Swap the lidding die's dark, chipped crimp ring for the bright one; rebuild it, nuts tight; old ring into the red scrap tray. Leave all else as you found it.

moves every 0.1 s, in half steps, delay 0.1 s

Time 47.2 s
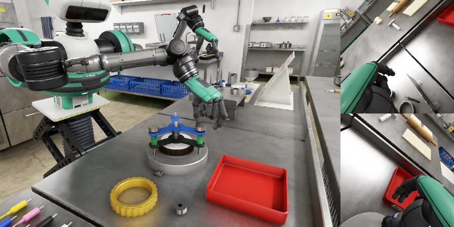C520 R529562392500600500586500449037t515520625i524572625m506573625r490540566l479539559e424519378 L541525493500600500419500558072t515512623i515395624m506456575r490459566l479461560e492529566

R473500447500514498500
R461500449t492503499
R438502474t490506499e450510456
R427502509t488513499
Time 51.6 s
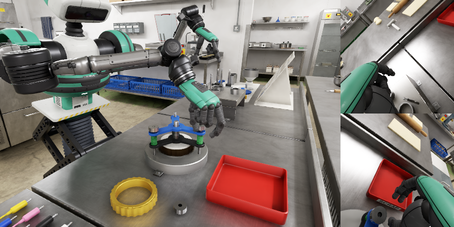C520 R524562381500600500582500442036t513522624i524573625m507573625r490540566l479539559e420520373 L541526492500600500419500558072t515512623i515395624m506456575r490459566l479461560e492529566

R500500500
R500500502
hold
hold
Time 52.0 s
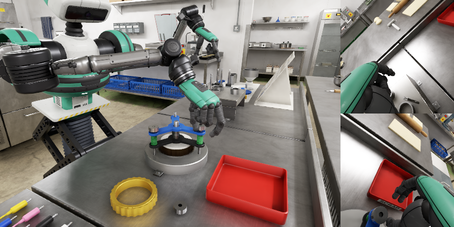C520 R524562381500600500582500442037t515521624i524573625m507573625r490540566l479539559e420520374 L541525492500600500419500558072t515512623i515395624m506456575r490459566l479461560e492529566

hold
R500498500
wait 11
R460498519
R431498541
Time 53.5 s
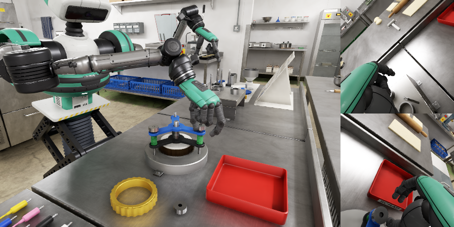C520 R524561382500600500582500442037t515521624i524573625m507573625r490540566l479539559e420520374 L541525492500600500419500558072t515512623i515395624m506456575r490459566l479461560e492529566

R456500554
R507500558
R539500566
R549500566i501491500
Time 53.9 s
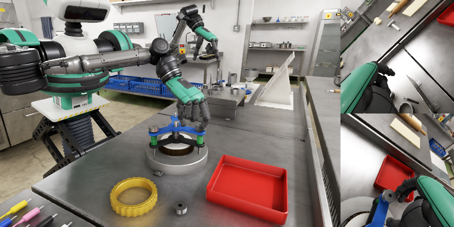C520 R516561389501600500581499441041t515521624i522581626m507573625r490540566l479539559e417519371 L540525491500600500419500558072t515512623i515395624m506456575r490459566l479461560e492529566

R558500525i501489499m501495500
R558498468i500497500m500491499
R529498442i500501500m500498500
R491500447
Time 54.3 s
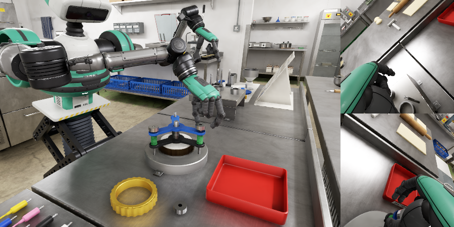C520 R528561394500600500582500442036t515521624i524571625m507573625r490540566l479539559e426519380 L541525493500600500419500558072t515512623i515395624m506456575r490459566l479461560e492529566

R472498451
R463498450t493501500
R440500475t490505500e450510456
R427502511t488512499
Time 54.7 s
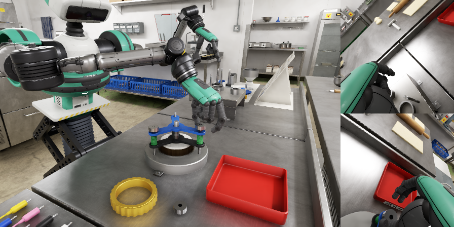C520 R524561386500600500582500442047t525511625i524573625m507573625r490540566l479539559e421519375 L541526493500600500419500558072t515512623i515395624m506456575r490459566l479461560e492529566

R461502545t495506499
R508498560t499501500
R537498568
R549500566t502499500i501492499
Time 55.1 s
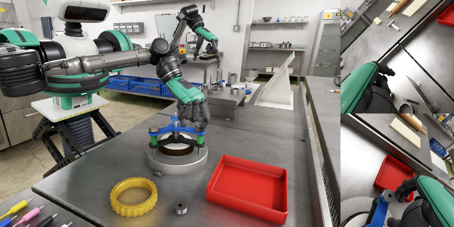C520 R516561389501600500581499441040t513522624i522580626m507573625r490540566l479539559e417520371 L541525491500600500419500558072t515512623i515395624m506456575r490459566l479461560e492529566

R557500523i501489499
R558498466i501497500m500491498
R529498444i501500500m500498499
R491500449i500502500
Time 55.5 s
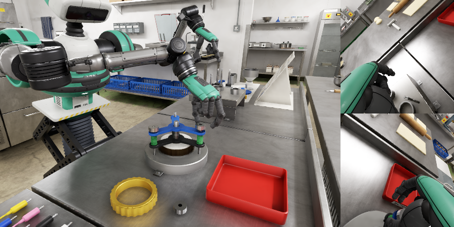C520 R528561393500600500582500442036t515521624i524571625m506573625r490540566l479539559e426519380 L541525493500600500419500558072t515512623i515395624m506456575r490459566l479461560e492529566

R472498451m500501500
R461500451
R438500476t490504499
R427502509t488511499
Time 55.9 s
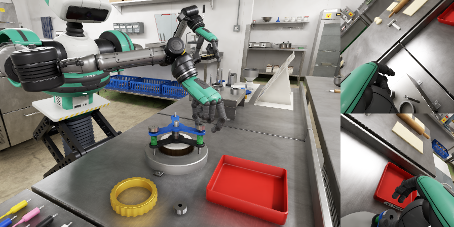C520 R524561386500600500582500442047t525511625i524573625m506573625r490540566l479539559e421520375 L541526493500600500419500558072t515512623i515395624m506456575r490459566l479461560e492529566

R461502545t495505499
R510498559t499501500
R539498568
R549500566i501492500
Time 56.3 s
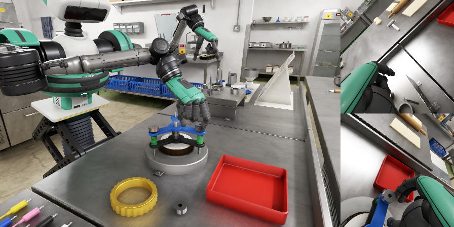C520 R516561389501600500581499441040t514521624i522580626m506573625r490540566l479539559e417520371 L541525491500600500419500558072t515512623i515395624m506456575r490459566l479461560e492529566

R557500521500504500500i500490499
R557498460500514500500i500497500m500492499
R525498440500520500500i500501500m500498500
R485500447500522498500
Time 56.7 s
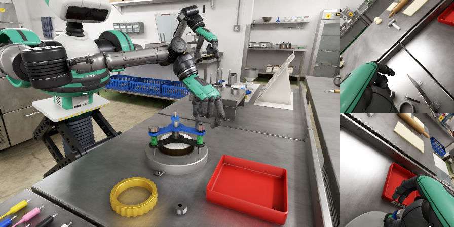C520 R528561393500600500578500438037t515521624i524571625m506573625r490540566l479539559e427519380 L541525493500600500419500558072t515512623i515395624m506456575r490459566l479461560e492529566

R462498454500524498500i500501500m500501500
R456498455500526500500
R467500480498526500500t491509499e489506489
R484502518500524500500t495511499
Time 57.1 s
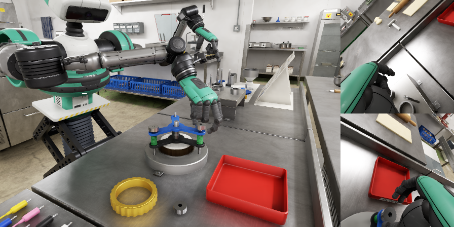C520 R523561384500600500567500425045t517513625i524573625m506573625r490540566l479539559e423518377 L541525493500600500419500558072t515512623i515395624m506456575r490459566l479461560e492529566

R501500540500522502500t499503500
R511496537498522502500t501500500
R509496523498514500500t502498500
hold
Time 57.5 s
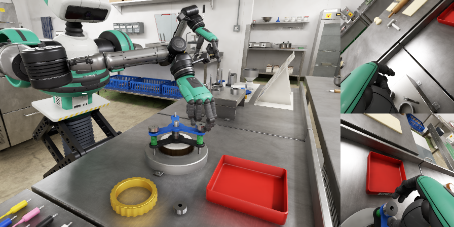C520 R522561389500600500553500415036t513522624i524573625m506573625r490540566l479539559e427518381 L541526492500600500419500558072t515512623i515395624m506456575r490459566l479461560e492529566

hold
hold
hold
hold
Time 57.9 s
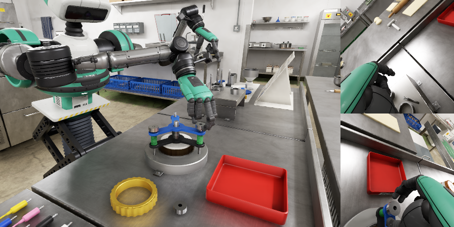C520 R522561390501600500551499414038t515520624i524573625m506573625r490540566l479539559e428518382 L541525492500600500419500558072t515512623i515395624m506456575r490459566l479461560e492529566

R500500500
R502500498
hold
hold
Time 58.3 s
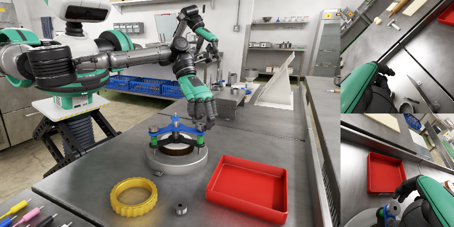C520 R522561390501600500551499414038t515520624i524573625m506573625r490540566l479539559e428518382 L541525492500600500419500558072t515512623i515395624m506456575r490459566l479461560e492529566

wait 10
R498502500t500504500i500495500m500496500
hold
R500502500t500504500i500495500m500496500
Rt500503500i500495500m500496500
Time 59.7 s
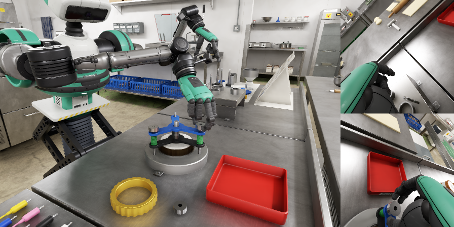C520 R522561390501600500551499414032t515523624i524569625m506570625r490540566l479539559e428519382 L541525492500600500419500558072t515512623i515395624m506456575r490459566l479461560e492529566

Rt500503500i500495500m500496500
Rt500503500i500495500m500496500
Rt500499500i500499500m500495500
R498500500502498500500t501502500i500498500m500499500
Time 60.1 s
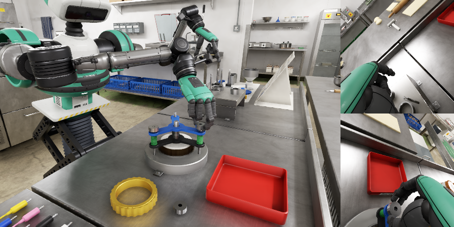C520 R522561390501600500551499414025t515526624i524565626m506566625r490540566l479539559e428519382 L541525492500600500419500558072t515512623i515395624m506456575r490459566l479461560e492529566

R498500500500484500500t501511498i499494498m500496498r500500498l500500499
R500500500500470500500t502516496i499492497m500495497r500500497l500500497
R500498500500464500500i499492497
R500498500500462500500t501515496i499491498m500493498r500500497l501500497
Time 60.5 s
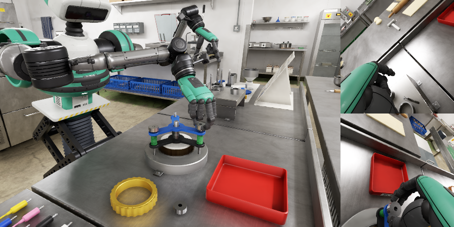C520 R522561390500600500560500420022t515527624i524564625m506565625r490540564l479540558e426519380 L541525492500600500419500558072t515512623i515395624m506456575r490459566l479461560e492529566

R500496500500462500500r500500497
R500496500500462500500t501515496i498490498l501501498
R500496500500462498500t502516496i498490497r500500497l500500498
R498496500502462498500l500500498
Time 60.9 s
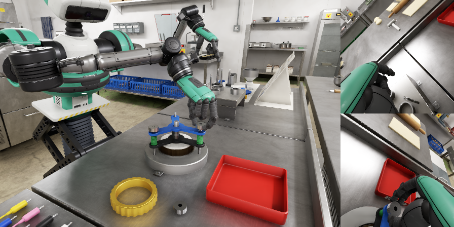C520 R522561390500600500580500440022t515527624i524563626m506564625r490540561l479540555e422519375 L541525492500600500419500558072t515512623i515395624m506456575r490459566l479461560e492529566

R500494498502464500500t502517495m500493497r500501497l500500498
R500492498500464500500t502518495l500501498
R500492500500462500500m499492497
R500492500500464498500i498490497r500501499l500501499
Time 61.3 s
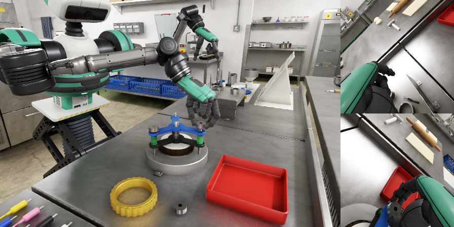C520 R522560390500600500593500464022t515527624i524563626m507564625r490541558l479540552e418520372 L541525492500600500419500558072t515512623i515395624m506456575r490459566l479461560e492529566

R500494500500478498500t502520494i498489496l500501499
Rm500492497r500501499
Rt503521493r499501499
Rr499501499
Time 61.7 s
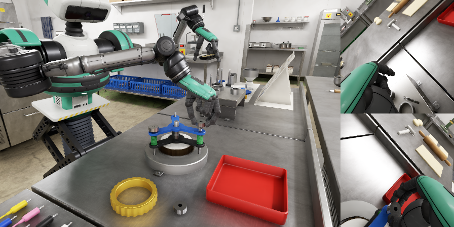C520 R522559390501600500598499481021t515527624i524563625m506564625r490542556l478542551e416521371 L541525492500600500419500558072t515512623i515395624m506456575r490459566l479461560e492529566

hold
hold
hold
hold
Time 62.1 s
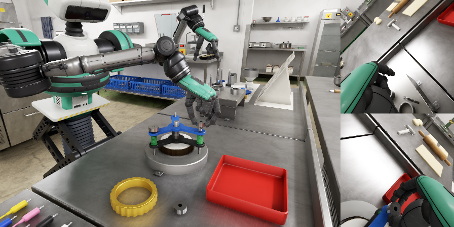C520 R522559390501600500598499480021t516528624i524563625m506564625r490542556l478542551e416521371 L541525492500600500419500558072t515512623i515395624m506456575r490459566l479461560e492529566

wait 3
Rt501521494r500501500
hold
R500498500t501518495i498490497m500493497
R500490500t501514497i498492498m500495498
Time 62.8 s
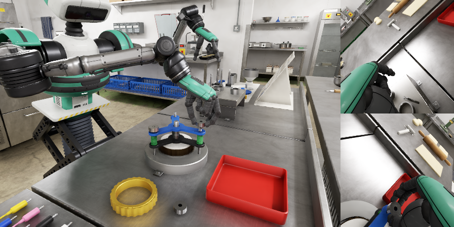C520 R522559390501600500598499480021t515527624i524563625m506564625r490543556l478542551e416521371 L541525492500600500419500558072t515512623i515395624m506456575r490459566l479461560e492529566

R498480496t500511497i498493498m500496498
R490474481500504502500t500509498i499494499m500497499
R481476462500508502500t500508498i499494498
R472484435500514500500t501507498i499495498m501498499
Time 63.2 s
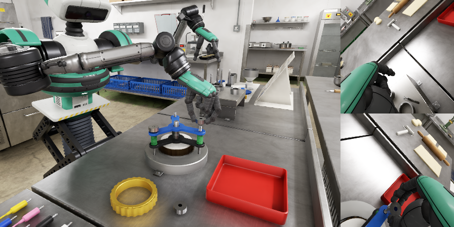C520 R522556388500600500598500479022t514527624i524564626m506564625r490543556l478542551e416519370 L541525492500600500419500558072t515512623i515395624m506456575r490459566l479461560e492529566

R465494416500518500500r500500501l500500501
R462502406500520500500t501506499i499496499r500499501
R460512408500520500500r500499502l501499502
R466534420500518500500
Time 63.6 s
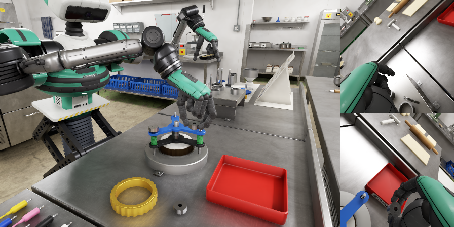C520 R515554372500600500595500467023t514526624i524564625m507565625r490543557l478542551e408519365 L541525492500600500419500558072t515512623i515395624m506456575r490459566l479461560e492529566

R474556435500516500500t501506499m500499500
R483578460i500496499r500500501l500500501
R492590481t501505499
R497594494
